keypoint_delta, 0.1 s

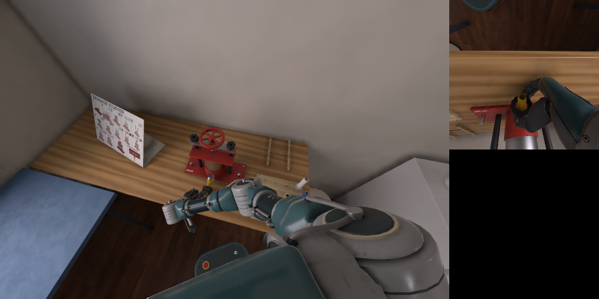R -94 799 283, 69 21 69, -37 92 9, 44, tips 15 17 124, 23 76 125, 6 76 125, -10 43 56, -22 42 51. Base. Camera 838, 0 83 56, 100 0 0

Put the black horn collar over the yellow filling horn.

R506499523495513501506486498t501529493i499485497m500486496r500500500l501499501 B500500500
